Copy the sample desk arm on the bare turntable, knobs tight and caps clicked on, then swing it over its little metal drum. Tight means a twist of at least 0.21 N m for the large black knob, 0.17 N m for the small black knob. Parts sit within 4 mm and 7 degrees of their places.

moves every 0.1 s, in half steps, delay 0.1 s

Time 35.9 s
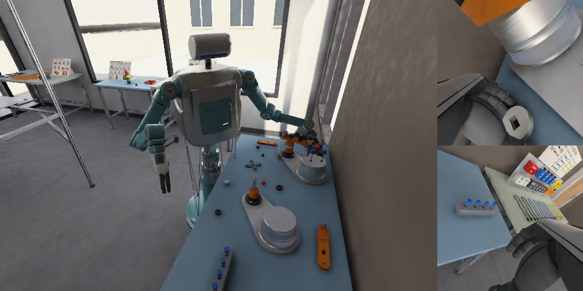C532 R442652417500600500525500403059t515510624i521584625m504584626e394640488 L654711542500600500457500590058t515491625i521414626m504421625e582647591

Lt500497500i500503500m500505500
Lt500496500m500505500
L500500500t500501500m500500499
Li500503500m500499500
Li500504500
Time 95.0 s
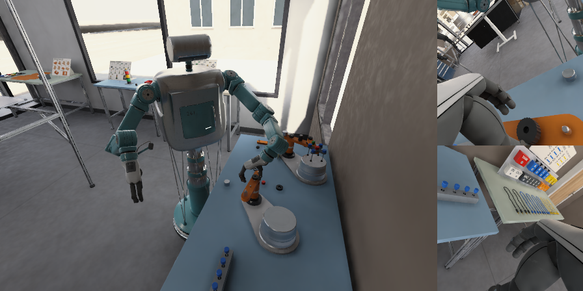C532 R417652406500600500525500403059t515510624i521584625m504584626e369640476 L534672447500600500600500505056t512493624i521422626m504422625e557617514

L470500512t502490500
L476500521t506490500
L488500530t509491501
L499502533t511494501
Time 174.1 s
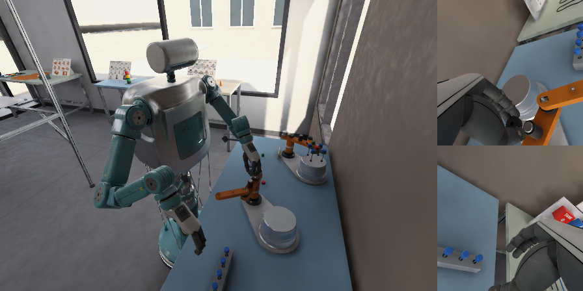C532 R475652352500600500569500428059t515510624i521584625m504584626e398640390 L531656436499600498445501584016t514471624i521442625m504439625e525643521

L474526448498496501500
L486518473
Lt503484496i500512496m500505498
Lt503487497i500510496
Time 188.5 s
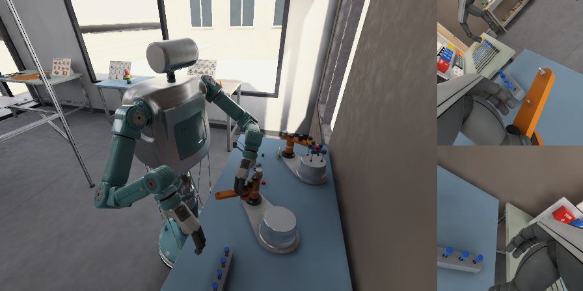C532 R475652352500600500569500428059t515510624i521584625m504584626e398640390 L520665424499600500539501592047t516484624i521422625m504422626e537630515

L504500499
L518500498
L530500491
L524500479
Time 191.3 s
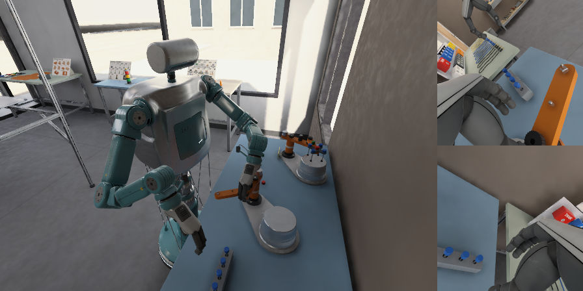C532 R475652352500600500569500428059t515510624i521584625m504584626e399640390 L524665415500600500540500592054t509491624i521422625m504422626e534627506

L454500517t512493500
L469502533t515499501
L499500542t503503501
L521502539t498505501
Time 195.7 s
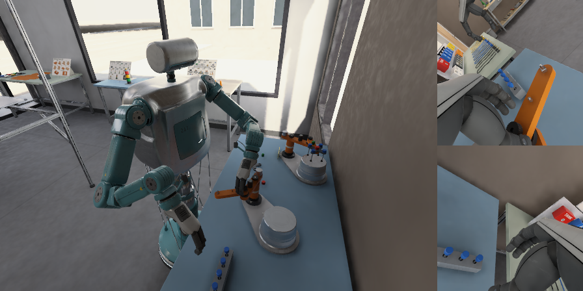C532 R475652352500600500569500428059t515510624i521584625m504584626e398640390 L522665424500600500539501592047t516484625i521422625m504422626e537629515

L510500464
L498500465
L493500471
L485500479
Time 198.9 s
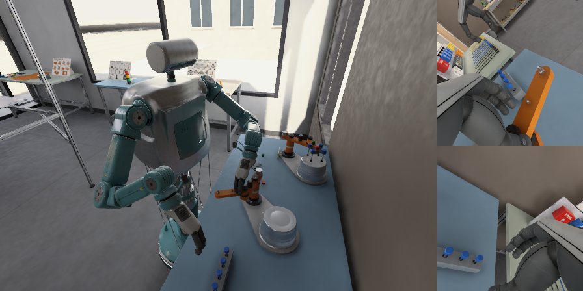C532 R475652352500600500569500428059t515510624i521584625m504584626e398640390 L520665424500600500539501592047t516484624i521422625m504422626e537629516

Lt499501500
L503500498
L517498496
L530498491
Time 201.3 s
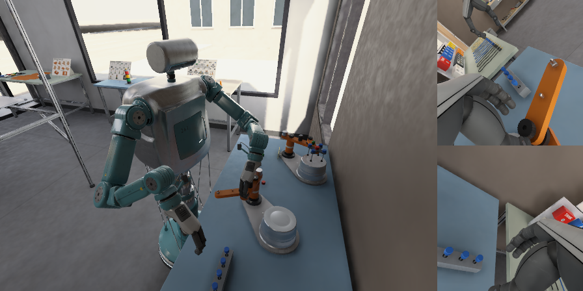C532 R475652352500600500569500428059t515510624i521584625m504584626e398640390 L525665420499600500539500592049t515486624i521422625m504422626e536627511

L485500479
L479500483t503493500
L472498487t504491500
L465498495t507489501
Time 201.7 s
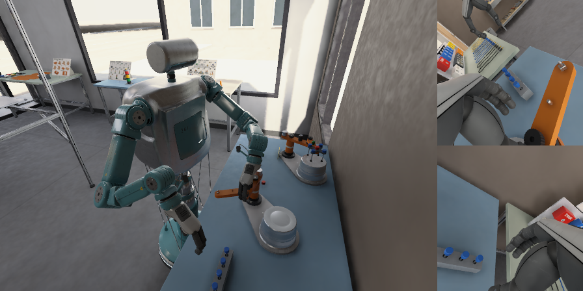C532 R475652352500600500569500428059t515510624i521584625m504584626e398640390 L524665415500600500540500592055t509492624i521422625m504422626e535626507

L455498504t510487501
L449500513t515486501
L459500528t520486501
L476502543t526488501
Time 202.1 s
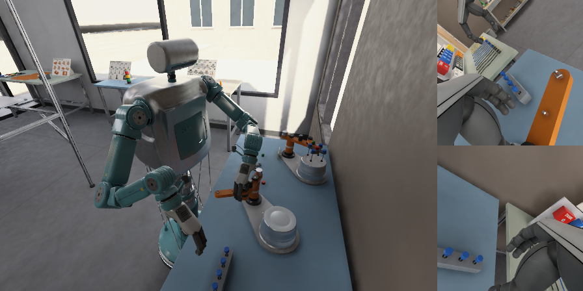C532 R476652352500600500569500428059t515510624i521584625m504584626e398640390 L519665416501600499540500592049t495486622i521422625m504422626e534627507

L494502545t533491502
L507502542t536498502
L514504531t538505503
L517504522t533510503
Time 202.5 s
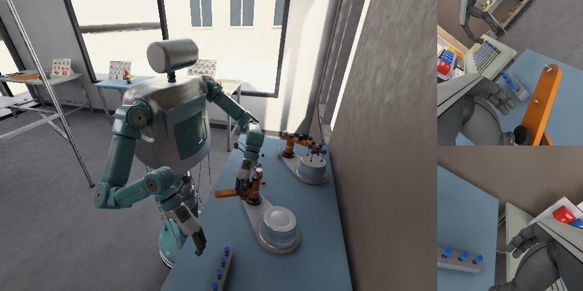C532 R475652351500600500569500428059t515510624i521584625m504584626e398640390 L523664422501600498541501591032t501469620i521422625m504422626e537628514

L507508517t530509501
L506506508t506509501
Lt490507501
L499500503t483505501
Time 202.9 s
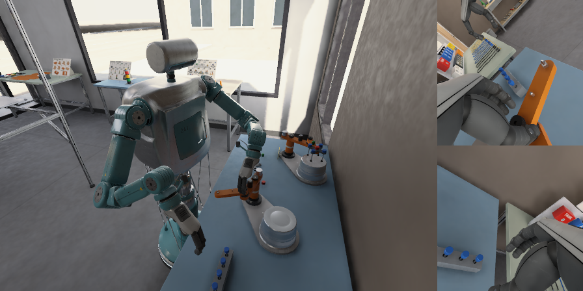C532 R475652352500600500569500428059t515510624i521584625m504584626e398640390 L524665425500600500540500592044t532482624i521422625m504422626e538628516

hold
Lt492501500
Lt496497500i500502500m500503500
L498496501t498491500i500508500m500506500
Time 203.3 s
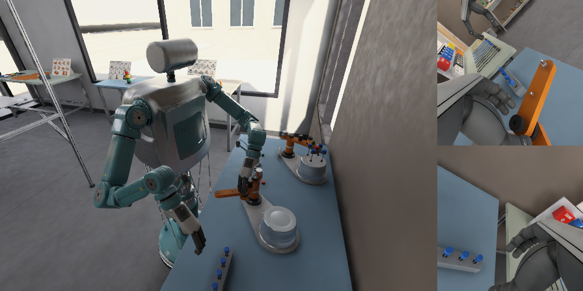C532 R475652352500600500569500428059t515510624i521584625m504584626e398640390 L524665425500600500539500592048t516485624i521422625m504422626e538629517

L497494502500496500500t499493500i500507500
L498496501500474500500t500496500m500506500
L500500500500446500500t500497500i500504500m500505500
L500500500500418500500t500497500
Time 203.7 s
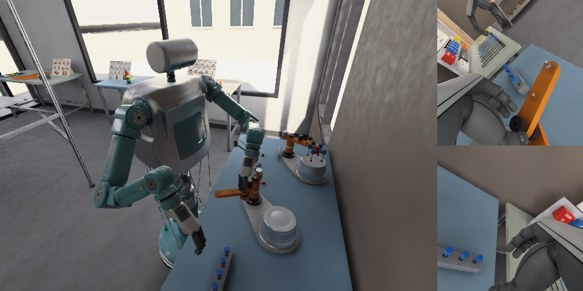C532 R475652352500600500569500428059t515510624i521584625m504584626e398640390 L524664425500600500532500595034t515478624i521429625m504428626e538629517

L499500498500398500500
L501500497500386500500t501489498i499507499m500504499
L502500496500380500500t500499500i500501500m500501500
L501500497501378497500i500499500e437522432
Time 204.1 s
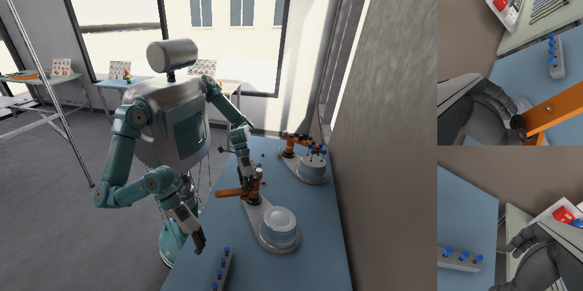C532 R475652352500600500569500428059t515510624i521584625m504584626e398640390 L524664425499600500455500589022t515471624i521435625m504433625e531636517

L499500498502382499500m500498500e444500422
L500498500502396499500m500499500e470474424
L500498500501418497500e491460436
L503500501501452497500
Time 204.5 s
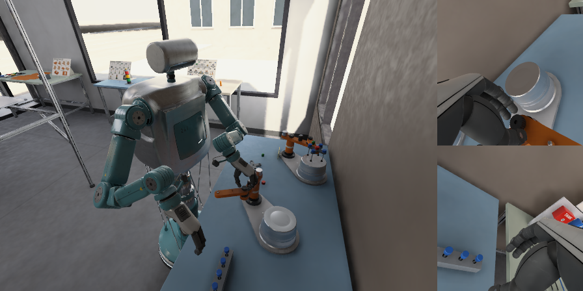C532 R475652352500600500569500428059t515510624i521584625m504584626e398640390 L524664425500600499405500530027t515474624i521432625m504432625e521637502

L501500502502482499500
hold
hold
L500508500t500497500i500502500m500503500e508494502
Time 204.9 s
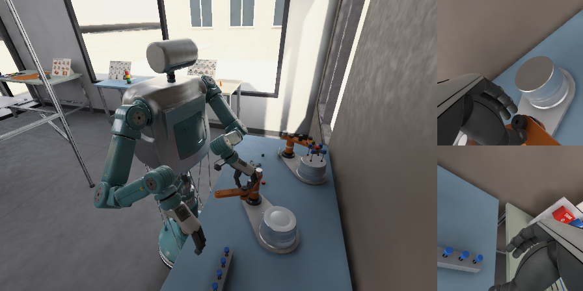C532 R475652352500600500569500428059t515510624i521584625m504584626e398640390 L524664425500600500401501516027t515474624i521432625m504432625e520633497

L501512502501500502500t500495500i500504500m500505500e511492502
L502510503i500504500m500505500e511492502
Lt500496500i500504500m500505500e510492500
L500502500t500501500i500499500m500505500
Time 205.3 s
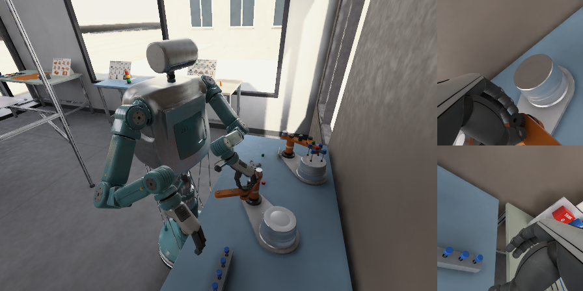C532 R475652352500600500569500428059t515510624i521584625m504584626e398640390 L525666425500600500401500516021t515471625i521435625m504437625e522632497

Lm500505500e509490499
Lm500506500
L500500500500504500500t501487497i499508498m500503498e513488501
L499500498500524500500t502479494i499514496m501505497e526490516
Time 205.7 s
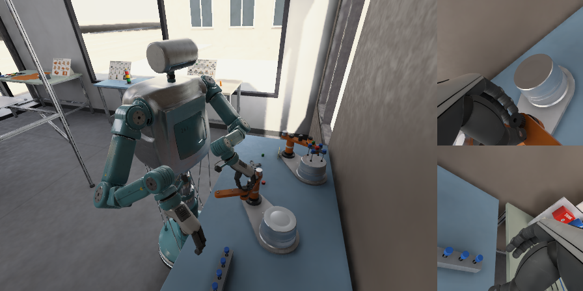C532 R475652352500600500569500428059t515510624i521584625m504584626e398640390 L525666425500600500401500516020t515472624i521434625m504441626e524630497

L501500497500548500500t501484495i500511497m501503497
L502500499500570500500t501482494i500512496m501505497
L501500497498584501500t501479493i499514496m500507497
L501500497499590503500t501476492i499516495m500508497
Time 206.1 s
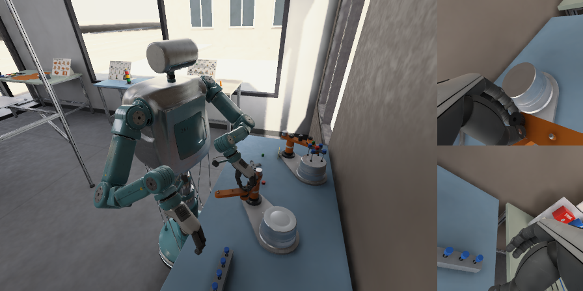C532 R475652352500600500569500428059t515510624i521584625m504584626e398640390 L525666425501600501415500552016t516469624i521436625m504441625e531629503

L499498498501590502500t501473489i499518493m500508496
L498498497500580500500t501470488i499521492m501509496
L497498495498564501500t501470486i499522491
L497498495498536501500t501470487m501506497
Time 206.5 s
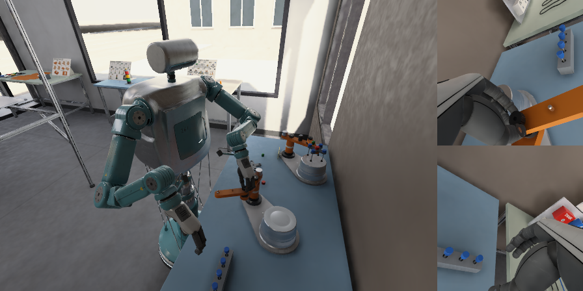C532 R475652352500600500569500428059t515510624i521584625m504584626e398640390 L525666425501600501459499591013t517468624i520436625m504444624e540625515

L495498496498514501500t500470487
L495498496
hold
Lt499477491i500517494m500504498
L492494496t499492498i500506499m500501500
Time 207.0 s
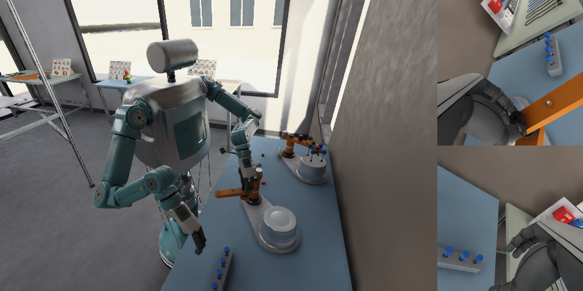C532 R475652352500600500569500428059t515510624i521584625m504584626e398640390 L525666425501600500470500595013t518468624i520435625m504444624e542624518

L489492495500494500500t500501500i500499500m500499500
L491492494500468500500t500501500i500499500m500499500
L491494494498436501500t500501499i500498499m500499499
L494496495498406501500t501501500i500498500m500499499
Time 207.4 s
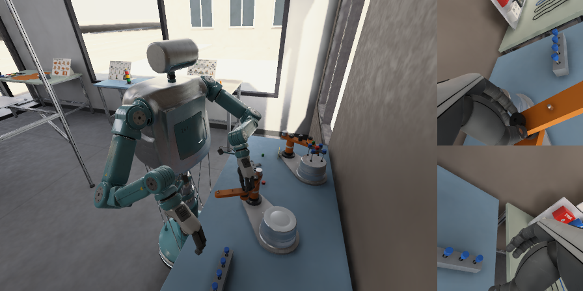C532 R475652352500600500569500428059t515510624i521584625m504584626e398640390 L525665425501600501456500590019t517471624i520434625m503441625e541624516

L498498497500388500500t500503500i500495500m501495499e438522423
L499498498500392500500t499504500i501497500m501492499
L500498500502412499500t498503500i501500500m501492499e449502436
L501500502501448497500t498501500i501502500m501494500
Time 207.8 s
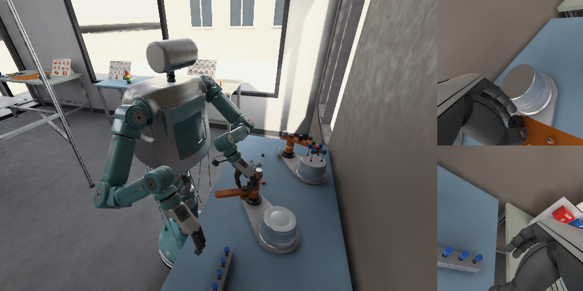C532 R475652352500600500569500428059t515510624i521584625m504584626e398640390 L524665424499600500408499538028t517475624i520430625m504434624e529629503

L501500502501478497500m500499501
Lt499499500
hold
Lt500497500i500502500m500502500
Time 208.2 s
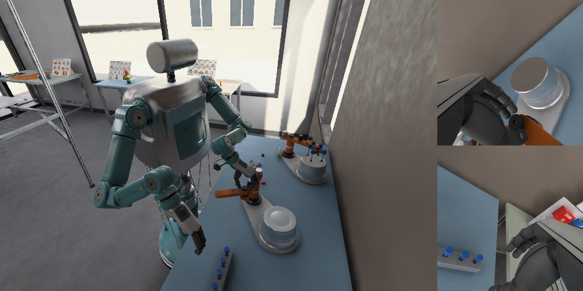C532 R475652352500600500569500428059t515510624i521584625m504584626e398640390 L524665424500600500403500523028t515475624i521432625m504431625e526629498

L502502503t500495500i500504500m500505500
L503506505
Lt500496500i500504500m500505500
Lt500501500i500499500m500505500
L501502502m500505500
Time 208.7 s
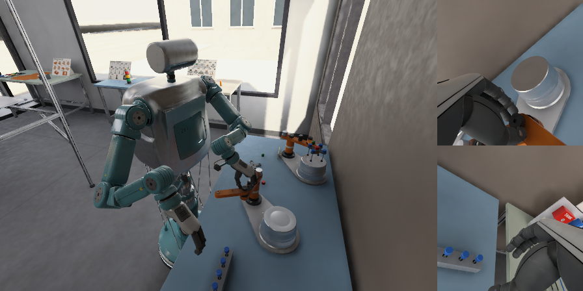C532 R475652352500600500569500428059t515510624i521584625m504584626e398640390 L525666425500600500403500523021t516472625i521435625m504436625e526629498

Lm500505500
Lm500505500
L500500500500506500500t500495499i500502499m500501499
L499500498500528500500t501486497i500508498m500503498
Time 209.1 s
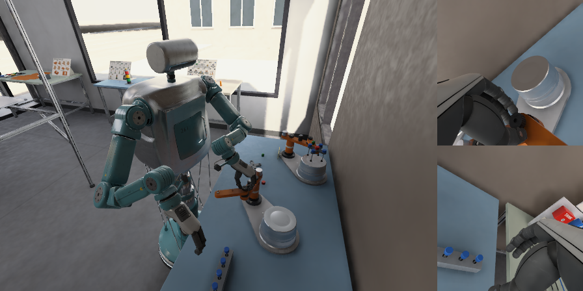C532 R475652352500600500569500428059t515510624i521584625m504584626e398640390 L525666425500600500403500523020t515473625i521434625m504441626e526630499

L501500497500552500500t501483495i500510497m500504497e539490536
L502500499500576500500t501484495m500506497
L502500499498590501500t500481494i500512497m501506497
L501498497498584501500t499479493i499514496m501506498e549476558
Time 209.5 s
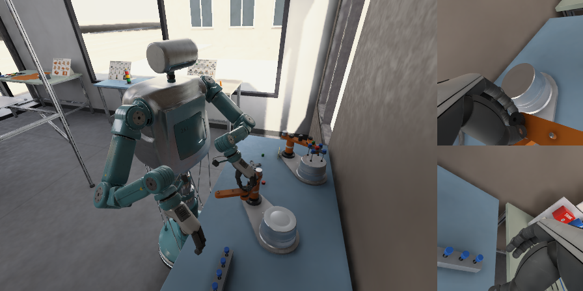C532 R475652352500600500569500428059t515510624i521584625m504584626e398640390 L525666425500600501412500547016t517470624i521436625m504441625e533628505

L498498497498568501500t499476491i499517494m501505498
L497498495498542501500t498474489i499520493m500505498
Lt498471487i500522491m500506497
hold
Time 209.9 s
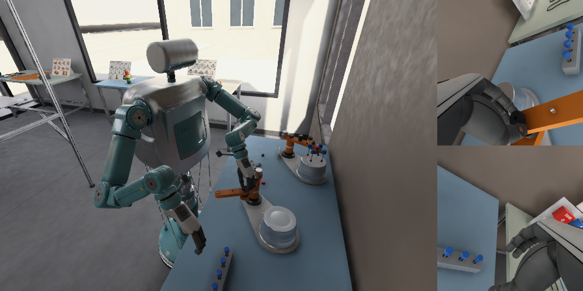C532 R475652352500600500569500428059t515510624i521584625m504584626e398640390 L525666426501600500450500587013t519468624i520435625m504445624e540624515

hold
L494494495t497478491i500517494m501503498
L493490493500496500500t499492498i500506499m500501500
L493490493500476500500t500501500i500499500m500499500
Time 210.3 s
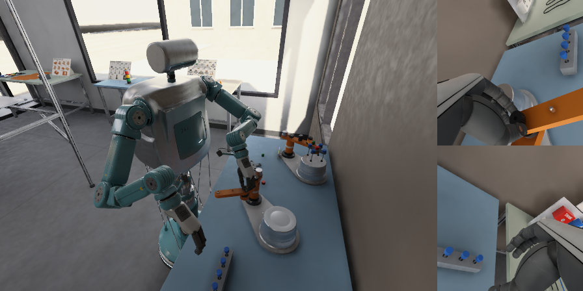C532 R475652352500600500569500428059t515510624i521584625m504584626e398640390 L525666426500600500451500587013t519468624i520435625m504445624e540624515

L493492493498450501500t500501500i500499500m500499500
L496494493498424501500t500501500i500498500m500499500
L497496495500408500500t501501500i500497500m500499499e447514432
L498498497500412500500t501502500i500496500m500498499
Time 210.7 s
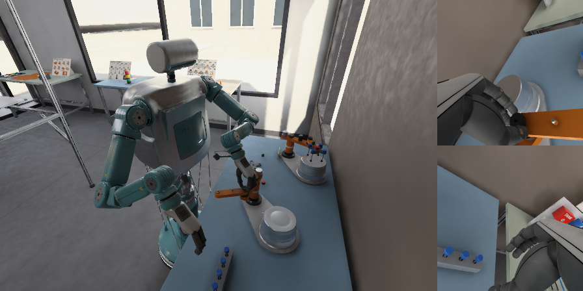C532 R475652352500600500569500428059t515510624i521584625m504584626e398640390 L525665425500600500432500573018t518472624i520434625m503442625e535627509

L499498498499430498500t501502499i500499500m500498498e458500446
L500498500501458497500i500501500
Li500503500
L500500500m501501499
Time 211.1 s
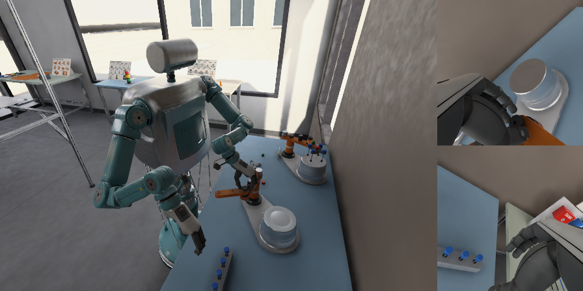C532 R475652352500600500569500428059t515510624i521584625m504584626e398640390 L525665424500600500403500524024t519474624i520431625m503438624e527628498

Lm500501500
Lt496500501i501502500m501499502
L498504501t496498501i501504500m501496502
L499506503i501504500
L502506503499500503500t499495500i500504500
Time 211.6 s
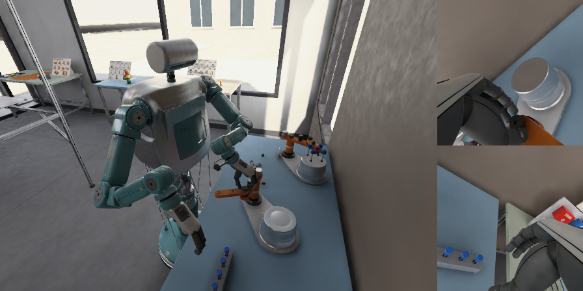C532 R475652352500600500569500428059t515510624i521584625m504584626e398640390 L525665425501600500403500523023t516474624i521435625m504437625e527628498

Lt500495500i500499500
Lt501488497i499507498m500504499
Lt502477492i499515495m500508497
L500502500t503468486i499522491m500511495
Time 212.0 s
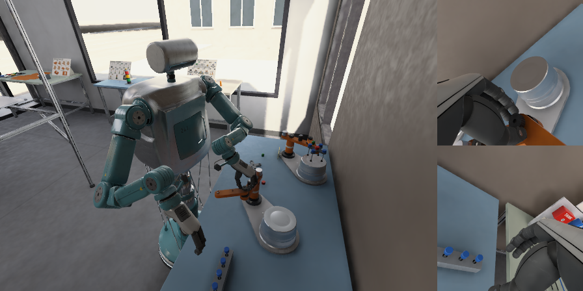C532 R475652352500600500569500428059t515510624i521584625m504584626e398640390 L525666425499600500403499523020t516471625i521436625m505435625e527628499

L500502500500504500500t503470487i499523491
L500500500500526500500t503470487i499524490m500508497
L502500499500552500500i498524490e539490536
L502500499500576500500
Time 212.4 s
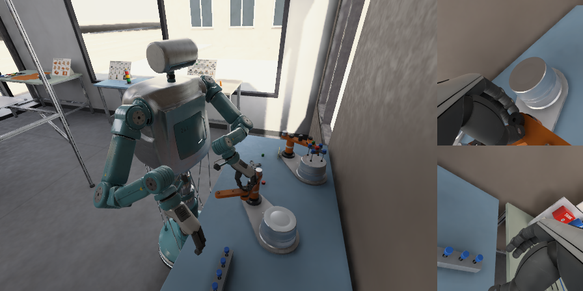C532 R475652352500600500569500428059t515510624i521584625m504584626e398640390 L525666425499600500405500530015t516468624i523436625m504440623e528628500

L502500499500590500500
L502500499500586500500e548476557
L500500500498570501500
L499498498498540501500t494471487i501524490m501505498
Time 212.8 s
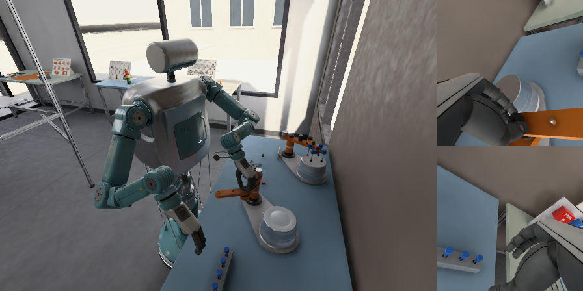C532 R475652352500600500569500428059t515510624i521584625m504584626e398640390 L525666425500600501431500573014t522468624i519437625m503441623e539624511

L499498498500516500500t491471488
hold
Lt489472488i502525490
Lt496479492i502520492m501503498
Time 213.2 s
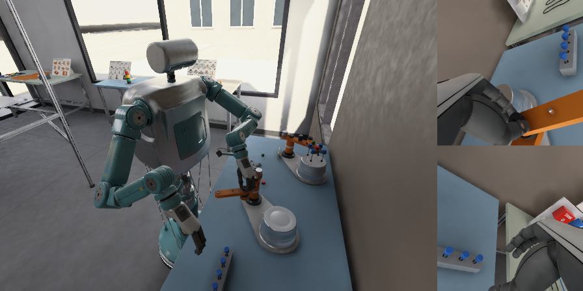C532 R475652352500600500569500428059t515510624i521584625m504584626e398640390 L525666425500600500452500587013t524467623i516437625m504443624e541623514

L501498497t496493498i503507498m500501499
Lt500501500i502499500m500499500
L499496498i500498500
L499494498t499501500i499498500m500498500
L499486498t499501500i500498500m500497500
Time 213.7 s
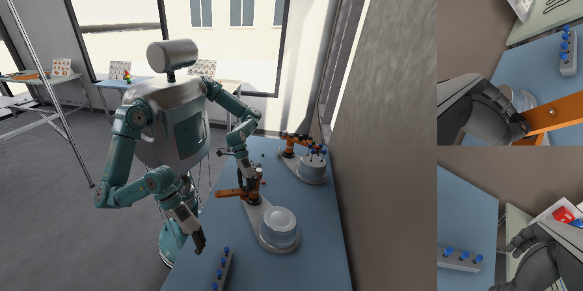C532 R475652352500600500569500428059t515510624i521584625m504584626e398640390 L525666425500600500452500587016t525470624i517435625m503441624e541623514

L500476500t498505500i500495500m500492500
L501470502t494508500i502494500m501489501
L501472502t493507500i503496500
L500484500t493504500
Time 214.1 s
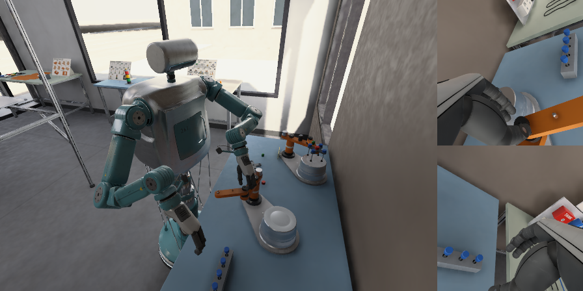C532 R475652352500600500569500428059t515510624i521584625m504584626e398640390 L525661425500600500452500588027t523474624i517430625m503434624e542621514

Li502500500
L500500500
Lt499500500
R500498500 L500498500
R500488500e497488499 L500488500e488508501
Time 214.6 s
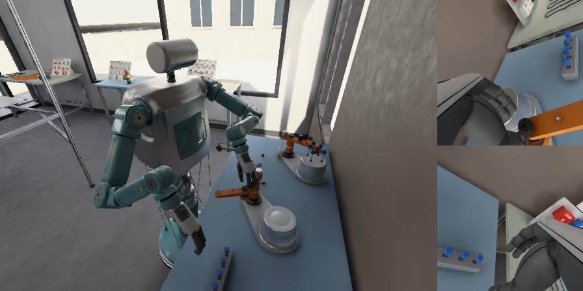C532 R475652352500600500569500428059t515510624i521584625m504584626e398640390 L525659425500600500452500588034t516478624i521429625m504429625e542620513

R500472500e494468499 L500472500e473512504
R500456500e493452497 L500458500e463506503
R498450501e495448496 L500450500e462498501
R500450500e497448495 L500450500e463494499
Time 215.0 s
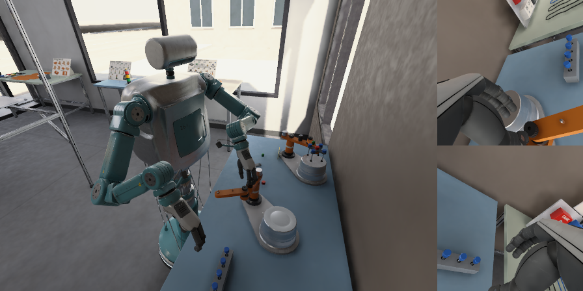C532 R475646352500600500569500428059t515510624i521584625m504584626e398634389 L525654425500600500452500588034t516478624i521429625m504429625e538621514

R500456500e496452498 L500456500e466492499
R500468500e494456502 L500468500e464492500
R500486500e493472505 Le467504501
hold
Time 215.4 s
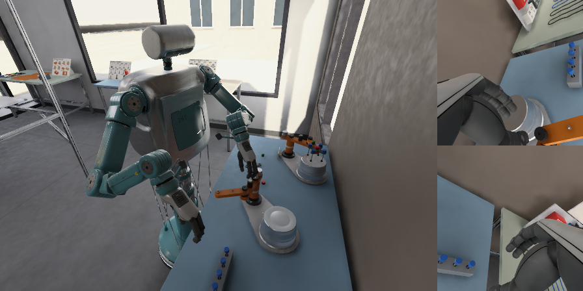C532 R475637352500600500569500428059t515510624i521584625m504584626e397624389 L525644425500600500452500588034t516478624i521429625m504429625e530619513

hold
hold
hold
L502508525500498500500t499502500i500498500m500498500
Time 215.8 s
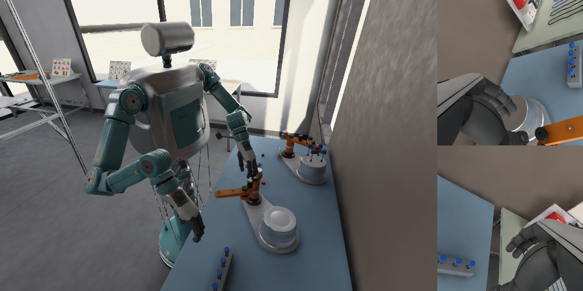C532 R475637352500600500569500428059t515510624i521584625m504584626e397622389 L525644425500600500452500588034t516478624i521429625m504429625e528620514

L507520553500496500500
L511532580500496500500
L513536593500494500500
L514538599500494500500
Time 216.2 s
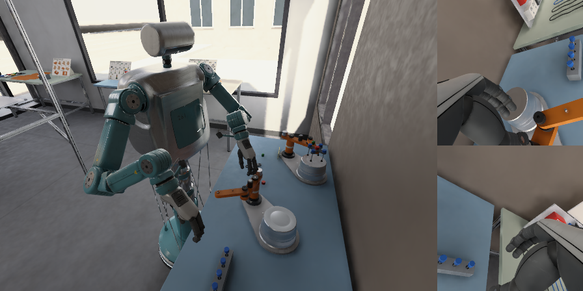C532 R475637352500600500569500428059t515510624i521584625m504584626e397622389 L526647432500600500450500587037t515479624i521427625m504427625e529624523

L514540599500494500500
L517540600501494502500
L519540599501494502500
L521540599500494500500
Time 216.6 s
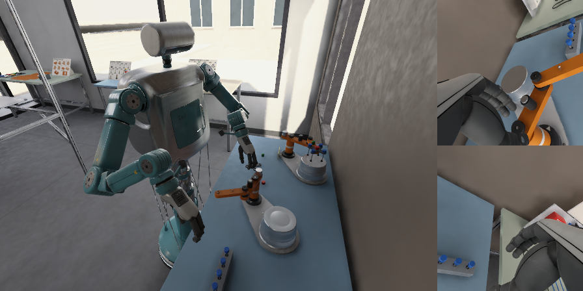C532 R475637352500600500569500428059t515510624i521584625m504584626e397622389 L530656455500600499446500584038t515480624i521427625m504427625e528627546

L523540598500494500500
L525540597502494499500
L528542597502494499500
L531542595500492500500
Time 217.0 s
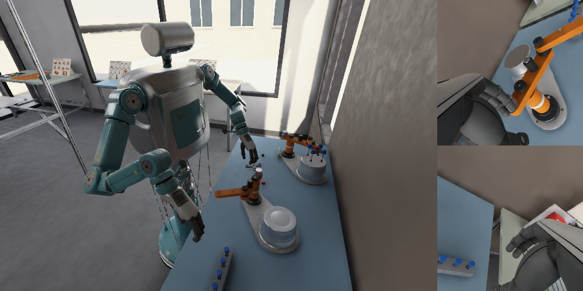C532 R475637352500600500569500428059t515510624i521584625m504584626e397622389 L534665476500600500442500582038t515480624i521427625m504427625e525623570

L534540596501492502500e492438585
L535540595501494502500e495432574
L535540595500494500500e492432563
L537540593500494500500
